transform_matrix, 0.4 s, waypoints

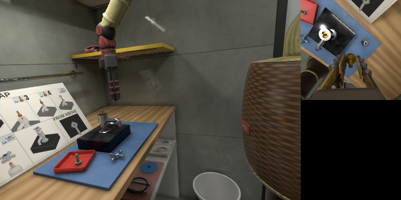R 702 -186 1014, 1 0 -100, 58 -81 0, 28. Base. Camera 366 474 1131, 23 -95 -21, -97 -22 -9
matrix: 0.812 0.584 0.008 0.702 0.584 -0.812 0.000 -0.186 0.007 0.005 -1.000 1.014; gripper: 0.028
base: 0.000 0.000 0.000

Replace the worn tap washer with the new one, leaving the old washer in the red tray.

matrix: 0.602 0.798 0.008 0.708 0.798 -0.602 0.001 -0.128 0.006 0.005 -1.000 1.030; gripper: 0.021
